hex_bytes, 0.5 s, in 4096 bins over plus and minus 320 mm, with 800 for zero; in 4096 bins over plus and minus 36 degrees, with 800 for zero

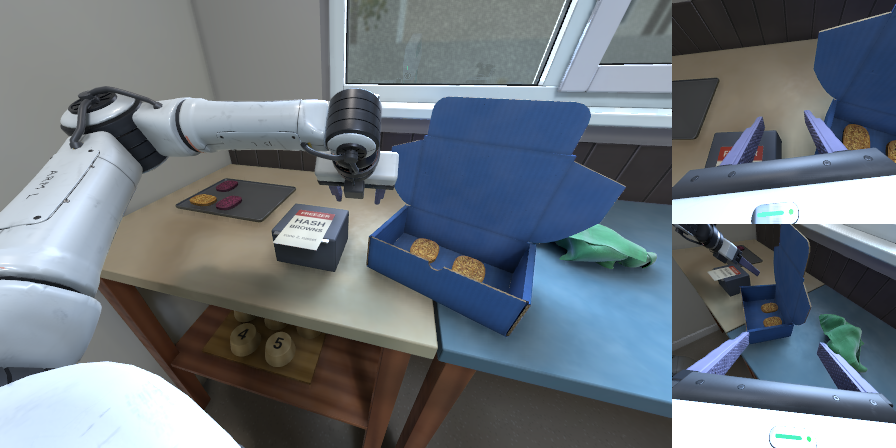R 433 124 171, -39 61 69, 87 0 49, 128. L 50 228 471, 11 69 71, 99 1 -16, 74. Base. Head 34 33. Camera 350, 0 54 84, 100 0 0

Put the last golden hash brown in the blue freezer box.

80080080080080080000088D4928D0AEC8445566B2800800800800800
